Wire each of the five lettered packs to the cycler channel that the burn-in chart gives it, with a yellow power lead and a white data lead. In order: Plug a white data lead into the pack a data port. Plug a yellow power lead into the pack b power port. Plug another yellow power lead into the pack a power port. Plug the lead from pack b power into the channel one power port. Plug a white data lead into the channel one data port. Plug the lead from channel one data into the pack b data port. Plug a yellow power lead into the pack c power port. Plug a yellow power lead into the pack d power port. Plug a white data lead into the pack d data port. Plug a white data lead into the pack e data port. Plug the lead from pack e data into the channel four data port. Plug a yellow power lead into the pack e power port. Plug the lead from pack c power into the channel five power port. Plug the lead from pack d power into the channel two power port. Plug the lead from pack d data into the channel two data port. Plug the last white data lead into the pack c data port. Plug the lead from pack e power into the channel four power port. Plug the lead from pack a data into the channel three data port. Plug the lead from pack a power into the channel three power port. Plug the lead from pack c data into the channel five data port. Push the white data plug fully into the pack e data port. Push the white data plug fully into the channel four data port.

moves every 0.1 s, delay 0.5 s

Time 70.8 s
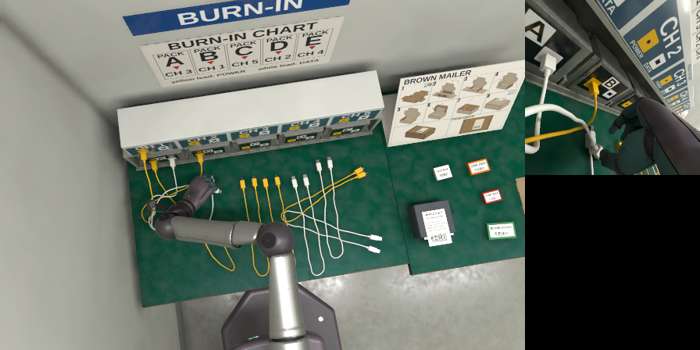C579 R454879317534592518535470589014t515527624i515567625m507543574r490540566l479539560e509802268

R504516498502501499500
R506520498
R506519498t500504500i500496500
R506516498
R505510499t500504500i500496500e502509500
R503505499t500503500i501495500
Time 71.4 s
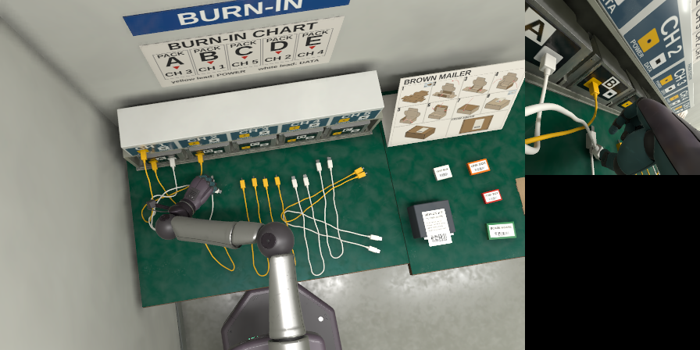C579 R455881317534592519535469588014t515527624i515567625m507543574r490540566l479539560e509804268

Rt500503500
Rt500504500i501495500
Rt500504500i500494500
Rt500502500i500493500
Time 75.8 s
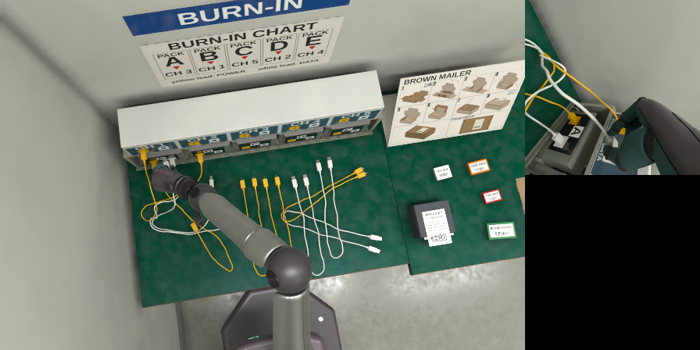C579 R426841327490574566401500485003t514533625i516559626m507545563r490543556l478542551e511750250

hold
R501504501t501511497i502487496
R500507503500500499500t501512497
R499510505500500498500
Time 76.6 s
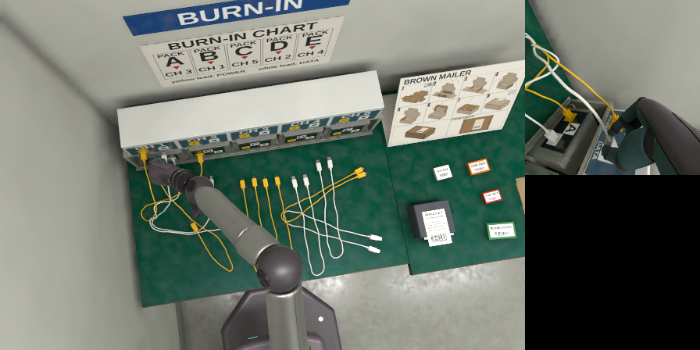C579 R425842330490574566401500484004t514533625i516559627m507545563r490543556l478542551e510752252

R501499506
R501499507
R501498507
Rt500513496i502486495
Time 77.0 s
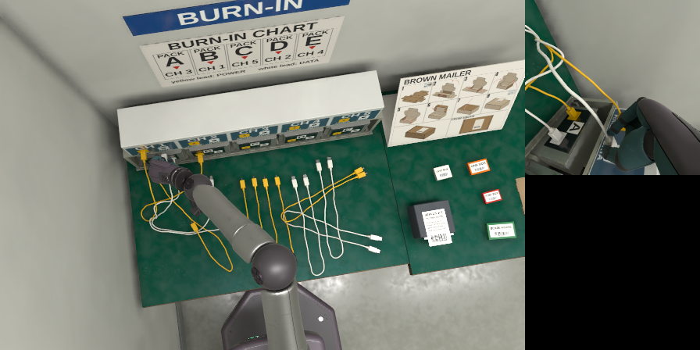C579 R425845332491574566401502484004t513533625i516559627m507545563r490543556l478542551e506753252

R502498504t499515495i502484494
Rt499518494i502482493
Rt499520493i502481492
Rt501522492i503479491
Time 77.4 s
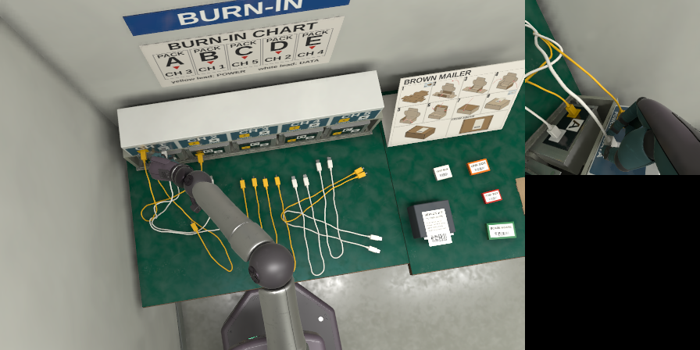C579 R425845334491574566401502484004t514533625i516559627m507545563r490543556l478542551e505754253

Rt502524491i504477490
Rt502527489i505474488
R500499501500501501500t503533485i505468484
R499499501500503502500t503534485i504467483
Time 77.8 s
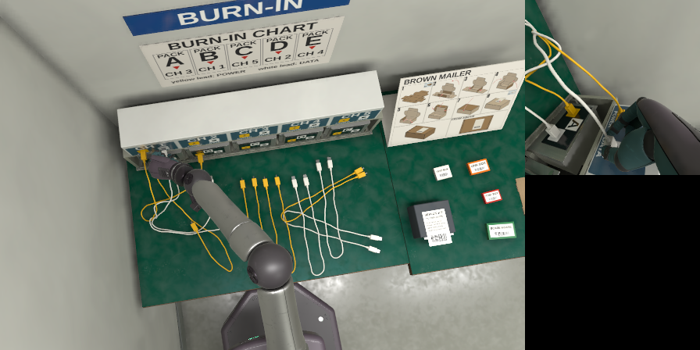C579 R425845335491575566401502484003t513533625i516559626m507545563r490543556l478542551e505755253

R500499503t503534484
R500499505
R501499507
R501498509
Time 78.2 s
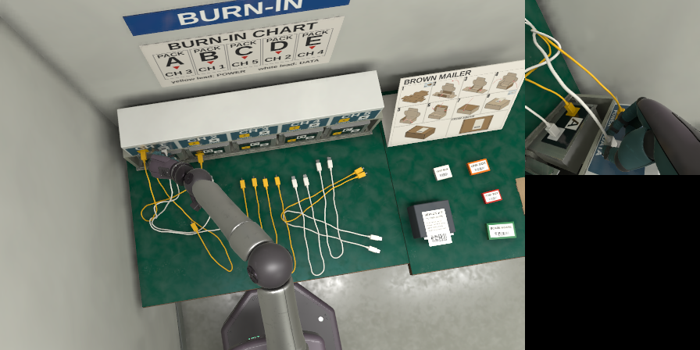C579 R425845335491574566401502484003t514534625i517558626m507545563r490543556l478542551e505755253

R501498510
R502498511501500500500
R502498511
Rt504534484
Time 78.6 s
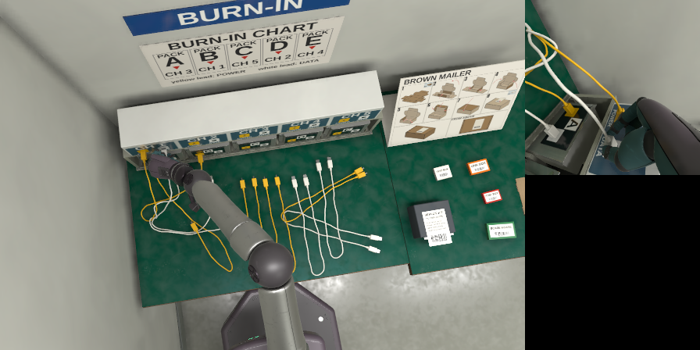C579 R424845335492575566401501487002t514534625i517558626m507545563r490543556l478542551e505755253

hold
hold
R503499506
R504498502
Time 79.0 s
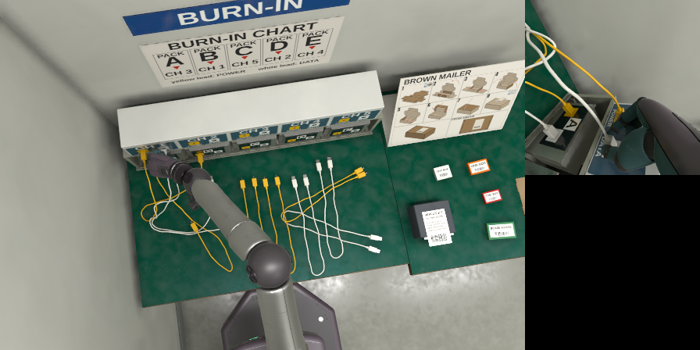C579 R424845336491575566401500486002t515534625i517558626m507545563r490543556l478542551e504756253

hold
hold
R503498505
R503498506
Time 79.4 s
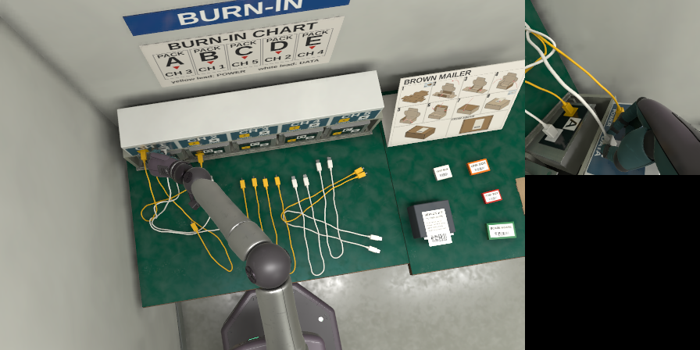C579 R424845336491575566401501486002t516534624i517558626m507545563r490543556l478542551e504756253

R503498508
R502498509
R502498511
R502498512
R502498509
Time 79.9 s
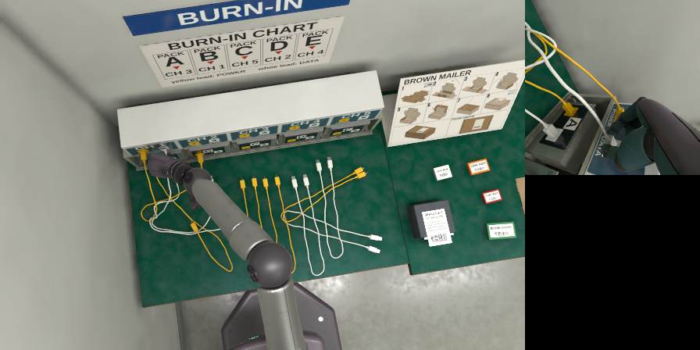C579 R424845336491575566401501486002t516535624i517559626m507545563r490543556l478542551e505756253

hold
hold
R502499504501500500500t502526490i504474488
R502500500t500509497i501491497
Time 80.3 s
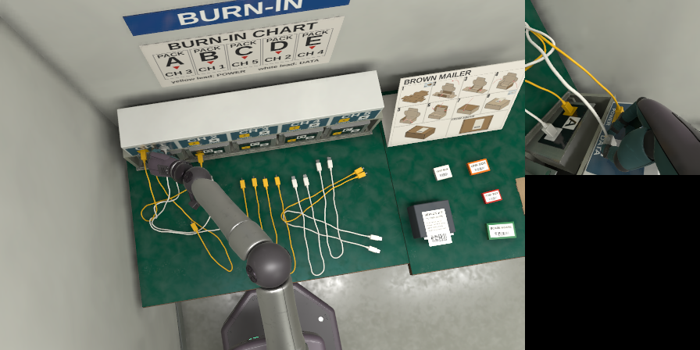C579 R424845337491575566401501486002t516534624i517559626m507545563r490543556l478542551e504756253

R501500499500500500500t500499500i500501500
R502498498t500497500i500503500
R503493491t501495500i500504500
R504486481500502500500t500492500i499508499m500499505r500498504l500500503
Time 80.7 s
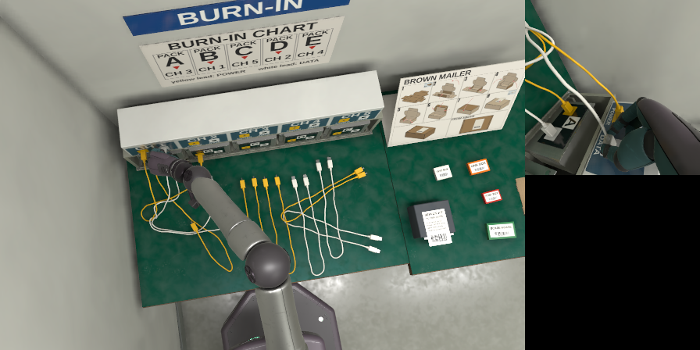C579 R424845337491575566401501486002t516534625i517559626m507545563r490543556l478542551e503756253

R505482472496509500500t500495500i499506499m500499504l500499503
R506484467492519500500t499498500i499503500m500499507r500498506l501498506
R507493465488527500500i499500500m500500506l500499503
R509502466486532501500t499501500m500500503r500500504l500500503
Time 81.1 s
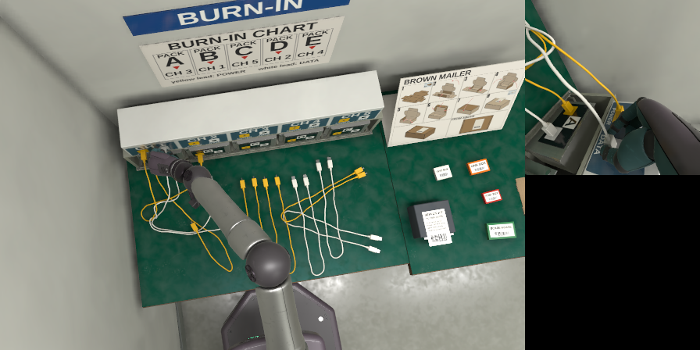C579 R424845336491575565401501486008t516531625i516562626m507545563r490543556l478542551e504755253

R511508471485534503500m500500502r500500502l500500502
R512511475485535505500i500499500m499500502r500500502
R511512478486535506500r500500502e430507446
R511512480487535507500m500500502l501500501
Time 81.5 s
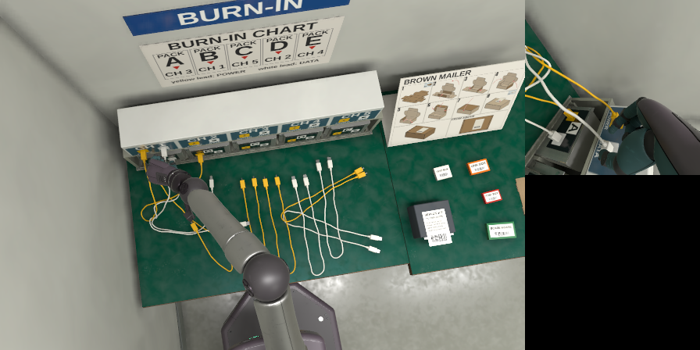C579 R426840325503580560400500504015t515526625i515568626m507543571r490541562l478540556e498744242

R510512480488535508500
R511512481489535509500l501499501
R511513481490535511500
R511513482491535512500
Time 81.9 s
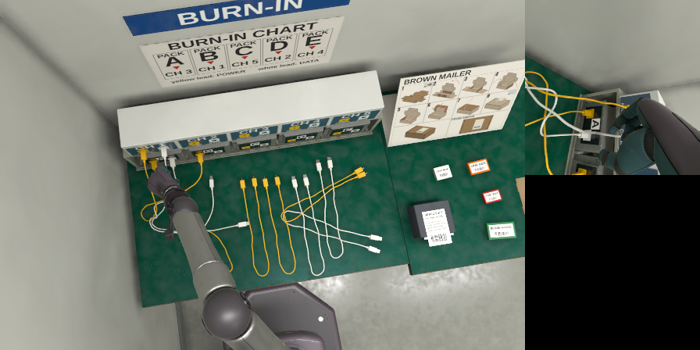C579 R430845315519590539410500544014t515527625i515567626m506543573r490541565l478540558e477741225

R512513482493535513500
R512513482494535513500e470527470
R512513481495534514500e473527470
R512514480497534515500e476526470
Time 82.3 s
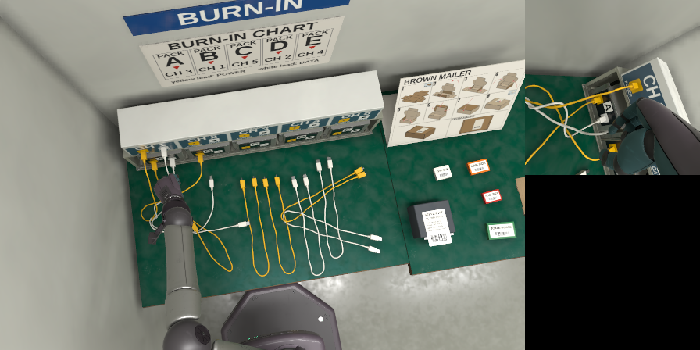C579 R434850308520597516437500577013t515527625i515567626m507543574r490541566l479539560e459747210

R512514479499534515500
R513515478500535515500
R513515478502534515500
R513515477503534515500
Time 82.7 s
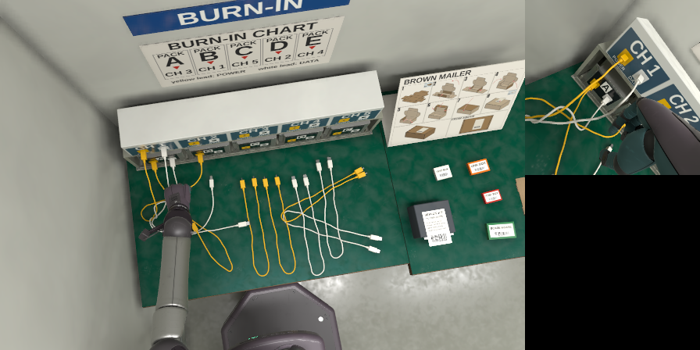C579 R437855301507600502475500597013t515527625i515567626m507543574r490541566l479539560e449756199

R513516476505534515500
R513517474506535514500e483553450
R513519473508535513500e486563446
R513520472509534512500e492571444
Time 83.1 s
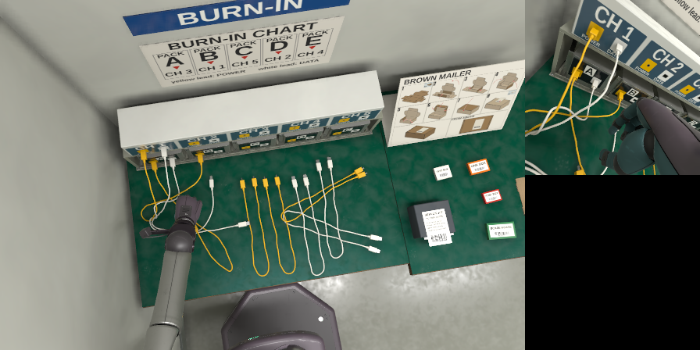C579 R440860293488599502517500599013t515527625i515567626m507543574r490541566l479539560e442765188

R512522473510532511500e499574447
R511524476510529509500
R507526485508522506500
R502525494505515504500
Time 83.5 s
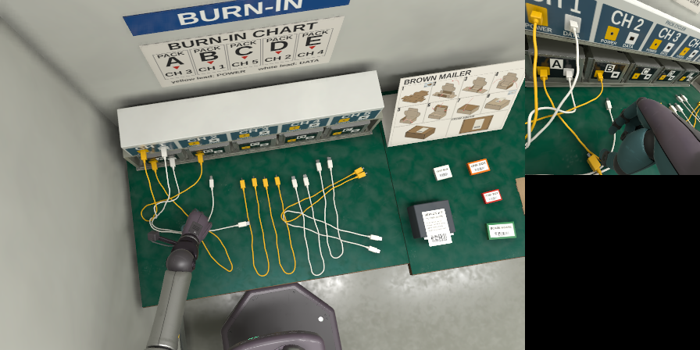C579 R444866285475595517556500583013t515527625i515567626m507543574r490541566l479539560e436781172

R500518500
R500509501501503501500
hold
hold
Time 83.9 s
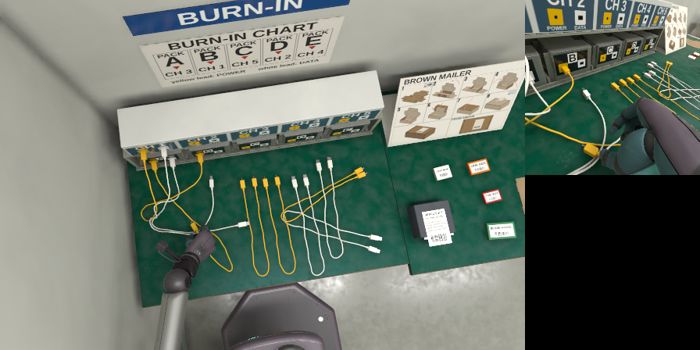C579 R447875277474589537582499558013t515527625i515567626m507543574r490541566l479539560e437805155

hold
R498506503502500502500
R495514506503500503500
R492521509504500503500
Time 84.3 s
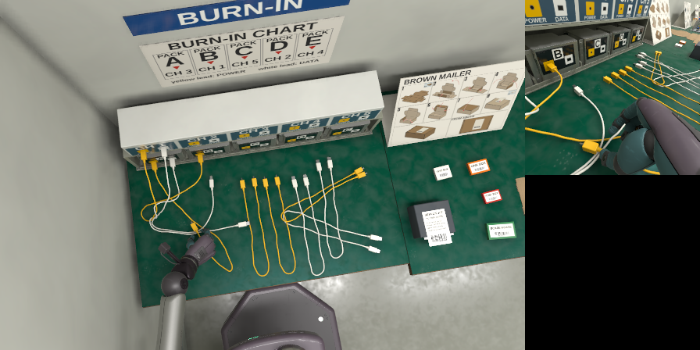C579 R447879277475588541585500552013t515527625i515567626m507543574r490541566l479539560e437812155

R491522510504500503500
R493520510e502522507
R495515508e502518507
R498509504e501509504
Re500503503
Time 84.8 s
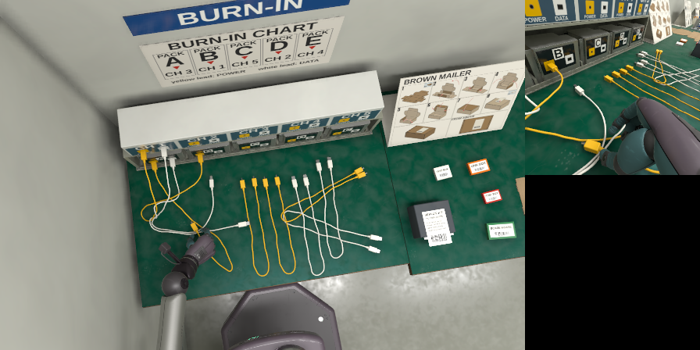C579 R446882279473586543585500552013t515527625i515567626m507543574r490541566l479539560e437815156

hold
R501499500t500506500i500494500
hold
Rt500506500i501493500
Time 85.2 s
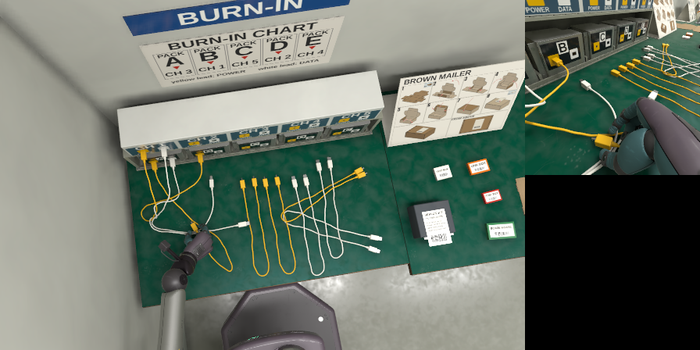C579 R443889282472584546585500552013t515527625i515567626m507543574r490541566l479539560e438821158

Rt500505500i501493500
Rt500501500i501493500
Rt500507498i501491497m500500499
Rt501515496i502485495m500500497r500500497l500500498
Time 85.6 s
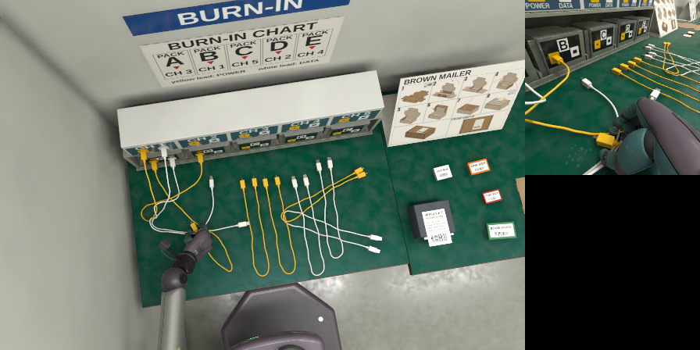C579 R443890282472584546585500552009t515530625i515564626m507543574r490541566l479539560e438821158

Rt502520494i503481493
Rm500500497r500500497l501500497
Rm500500497r500500497
Ri503482493m500500497l501501497
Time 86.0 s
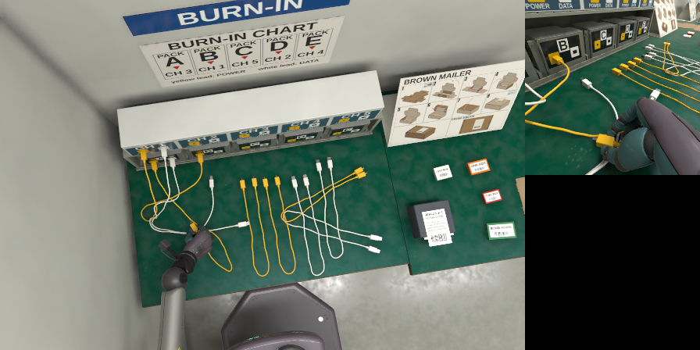C579 R443890283472584546585500552005t515532625i516560627m507543574r490541566l479539560e438821158

Rm500500497r500500497
hold
Rm500500497r500501497l500500498
hold
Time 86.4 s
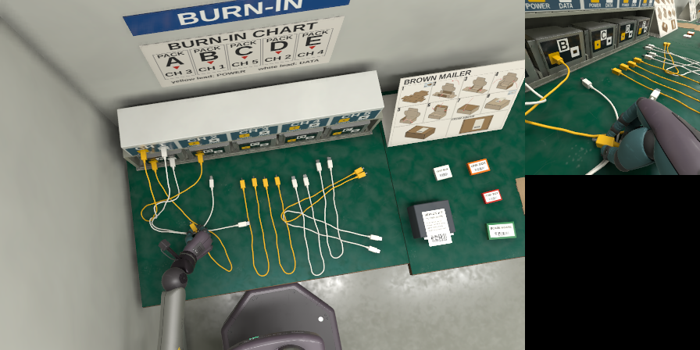C579 R443890283472584546585500552003t515533625i516558626m507543570r490540562l479539556e438821158

Rm500500497r500501498l500500498
hold
Rm500501498r500501498l500501499
hold
R501499500
Rr499501499l500501499
hold
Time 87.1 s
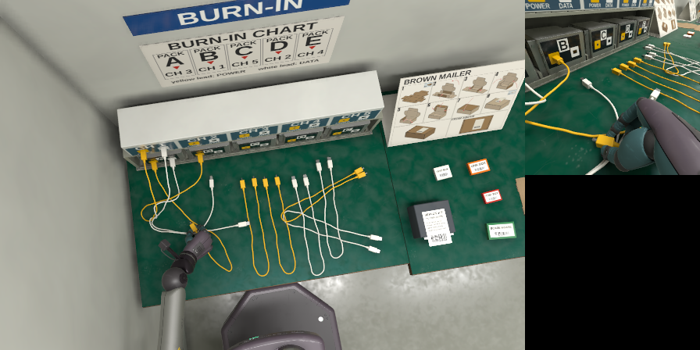C579 R443890283472584546585500552003t515533625i516558626m507544564r490542557l479540552e438821158

hold
R501499500e498493502
Re495481506
Re492469512
Re492465515
Re493465517
Re495469516
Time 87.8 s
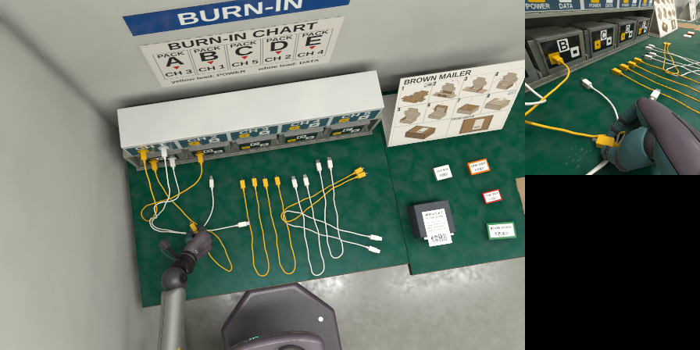C579 R443890283472584546585500552004t515533625i516558626m507545563r490543556l478542551e437820158

hold
R501493499
R501485499
R501475495501498501500e502468499
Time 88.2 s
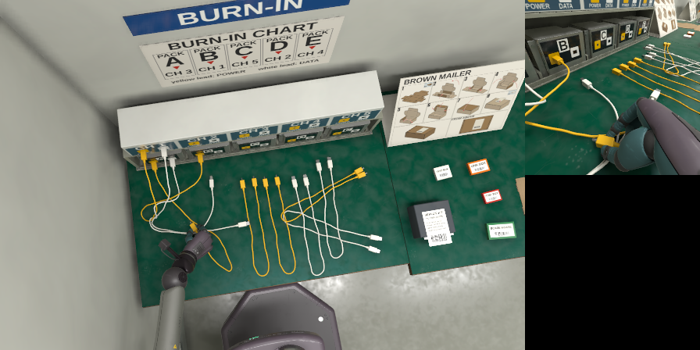C579 R443890283472584546585500552004t515533625i516558626m507545563r490543556l478542551e435809163

R502470489503496502500e504461493
R503475477504493503500e508467479
R504485464505492504500e511481464
R504496456506491504500e514496455
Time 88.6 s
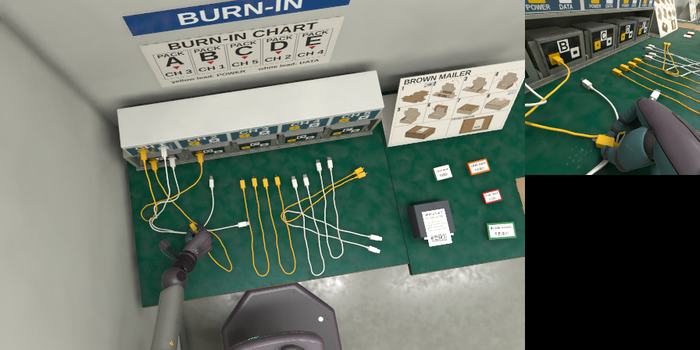C579 R443888283472584546585500552004t515533625i516558626m507545563r490543556l478542551e434802166

R504504455506491504500e515505453
R504515465505493503500e511516463
R503524478
R502527490
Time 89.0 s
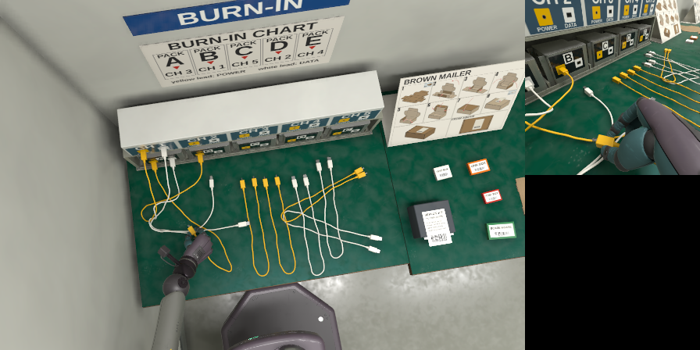C579 R443879276466582547581501558004t515533625i516558626m507545563r490543556l478542551e436790160

R501525496
R501516499
hold
hold
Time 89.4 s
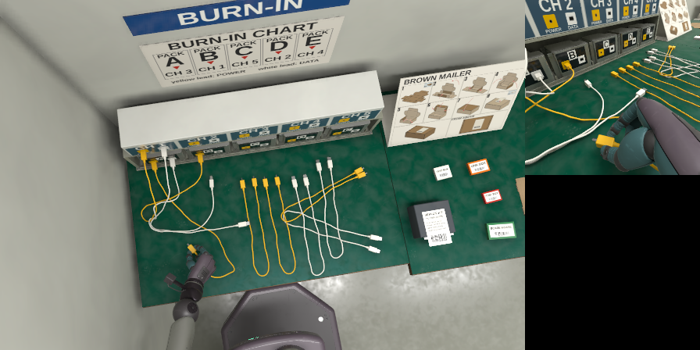C579 R444883263459577548576500565004t515532625i516558626m507545563r490543556l478542551e440794147

hold
hold
hold
hold
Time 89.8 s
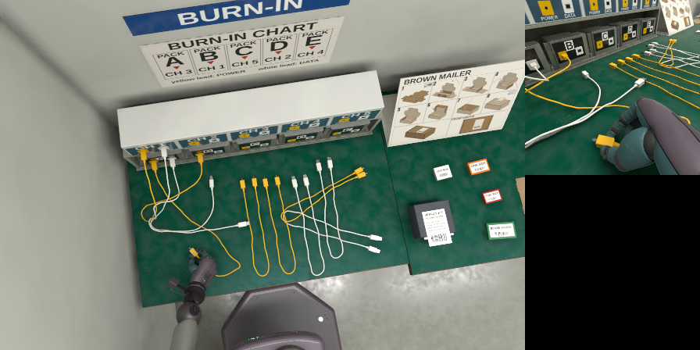C579 R444890262459577548576500565004t515532625i516558626m507545563r490543556l478542551e440801146

hold
hold
hold
hold
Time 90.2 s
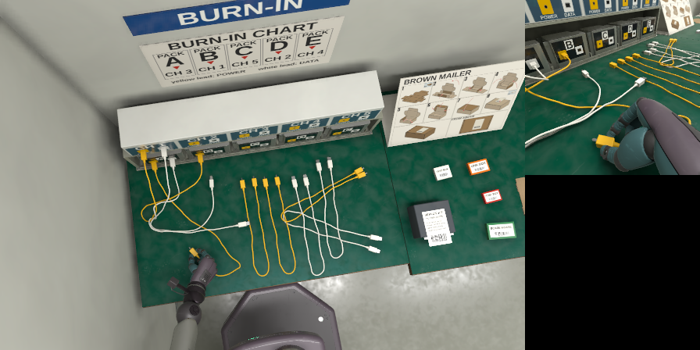C579 R444890262459577548576500565004t515532625i516558626m507545563r490543556l478542551e440801146

hold
hold
hold
Rt500520493i503483494
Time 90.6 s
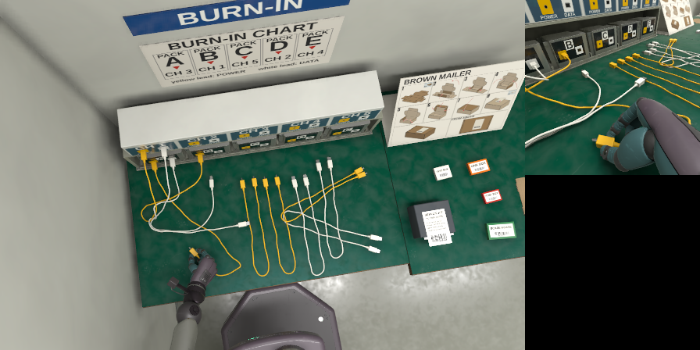C579 R444890262459577548576500565004t516532625i516558626m507545563r490543556l478542551e440801146

hold
hold
hold
hold
hold
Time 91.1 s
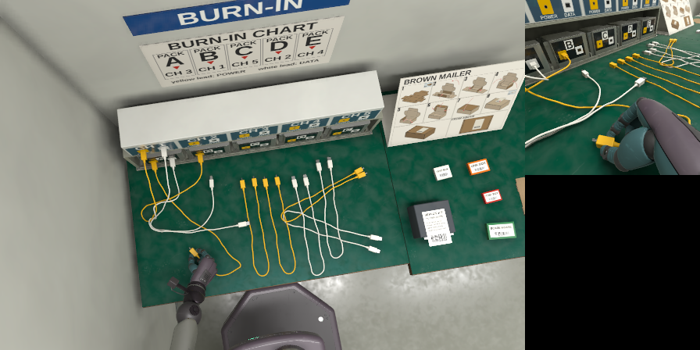C579 R444890262459577548576500565004t516532625i516558626m507545563r490543556l478542551e440801146

hold
hold
hold
hold
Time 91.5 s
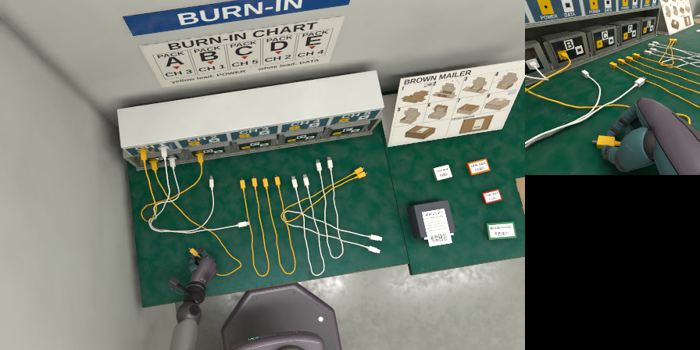C579 R444890262459577548576500565003t514533625i516559627m507545563r490543556l478542551e440801146

Rt502516495i502484494
Rt501507498i501493498
Rt500499500i500501500
R502498499t500497500i500503500
R506491495t500496500i500504500e502489497
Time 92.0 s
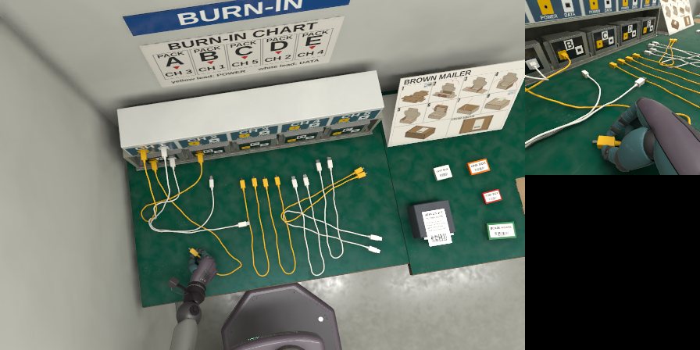C579 R444890262459577548576500565003t514533625i516559627m507545563r490543556l478542551e440801146

R510483492500501500500t500492499i499510499m500500502r500499504l500499503e502473501
R516474498500506500500t500495499i499507499m500499507r500499503e501464507
R521467510501512500500t501498499i500503499m500500505r500498506l501498506e498460517
R522467531501521500500t501501500m500500503r500499504l501499503e492467534
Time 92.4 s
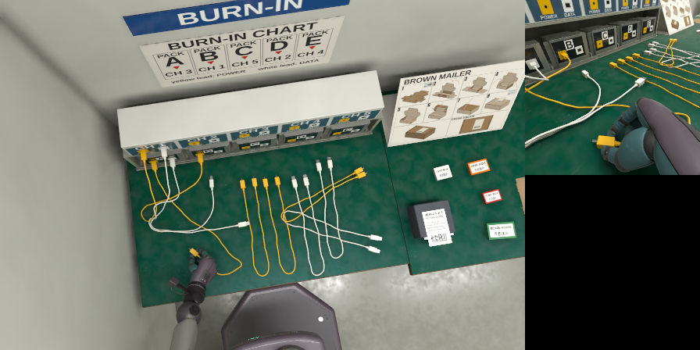C579 R444890262459577548576500565006t514532625i515560627m507545563r490543556l478542551e440800146

R520473550501528501500i500498500m499500502r500500504l500500503e487480552
R517481561500533501500r500501503l500500502
R516484565500533500500m500500502r500500502
R513490567500528500500m500500502r500500502l501500502
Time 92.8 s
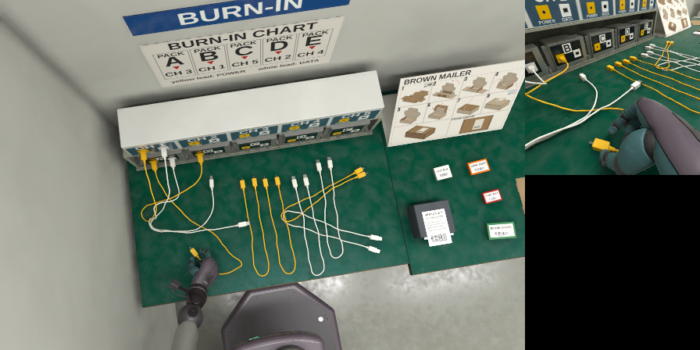C579 R448884261461577550578500562016t514525624i515569626m507544568r490542559l478540553e441790148

R510498567500521500500m500500502
R505508562500513500500m500500502r500499501l501500501
R500516554m500500502
R497519542m500500502
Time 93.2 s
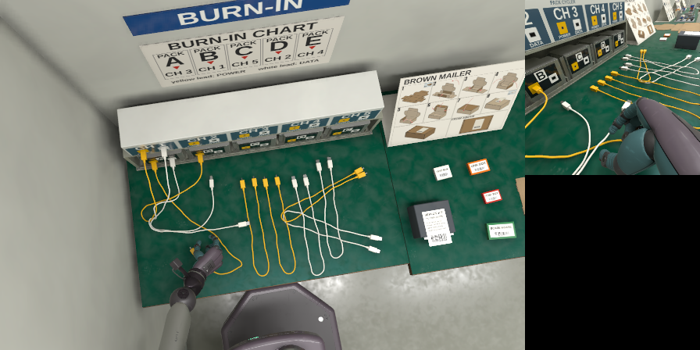C579 R455875278479577561595500532014t515526624i515567626m506544570r490541564l478540558e436785168

R496517531
R498510518
hold
R501500501
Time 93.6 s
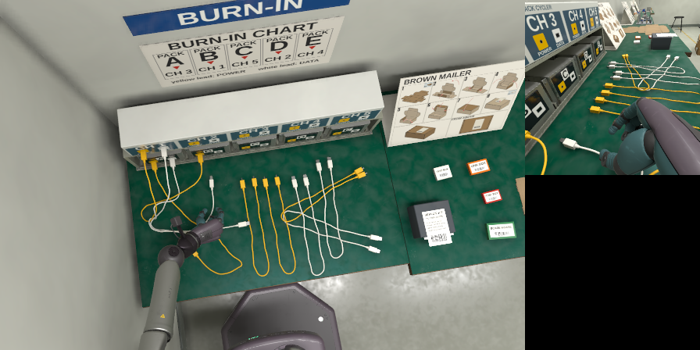C579 R459875302495577564600500508014t515526624i515567626m506543573r490541566l479539559e434792192

hold
hold
R499506504501499501500
R499513510502499501500
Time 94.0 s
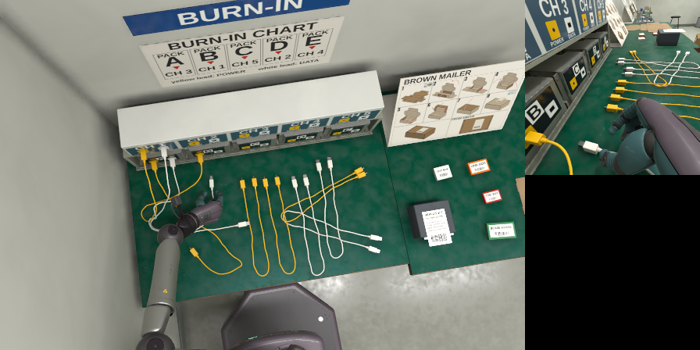C579 R457881313496577564600500507014t515526624i515567626m506543574r490540566l479539559e435797200

R499519515
R499520516t500505500i500494500
R499517514501500500500
R500514510t500505500i501494500
R500507506t500504500i501494500
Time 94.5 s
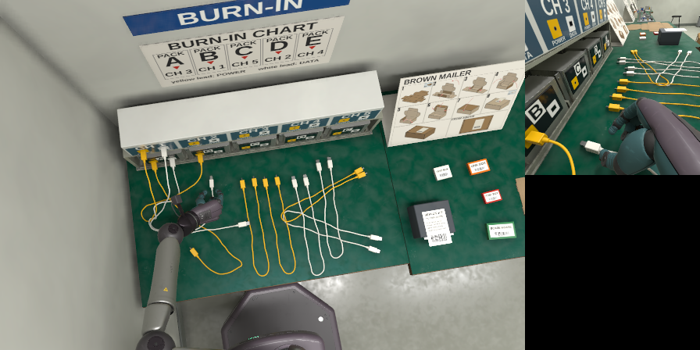C579 R457882313495576564600500508014t515526624i515567626m506543574r490540566l479539559e435799201

R501503502t500504500i501494500
Rt500502500i500497500
Rt500505498i501494497
Rt501510496i502488495m500500497r500500497l500500497
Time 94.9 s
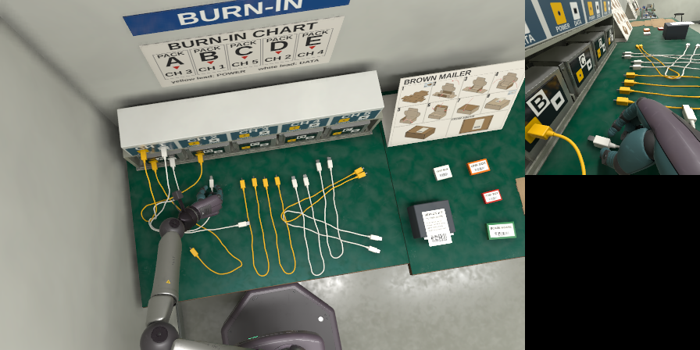C579 R456889319494575565600500508007t515531624i515562626m506543574r490540566l479539559e436806206

Rt501515495i502485494
Ri502486495m500500497r500500497
R501497500m500500497r500500497l501501498
R501489500m500500497l501501498
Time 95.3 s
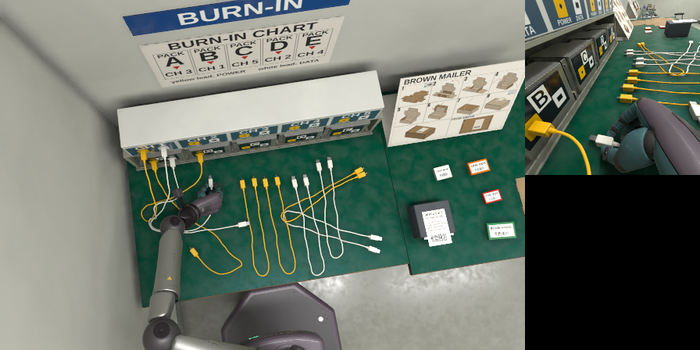C579 R456890320494575566600500508003t515533625i516559626m506543574r490540566l479539559e436807207

R502480500500500502500m500500497r500500497l500501498
R503475499499499510500
R504475499498499518500m500500497r500501497l500500498
R506477500497499524500
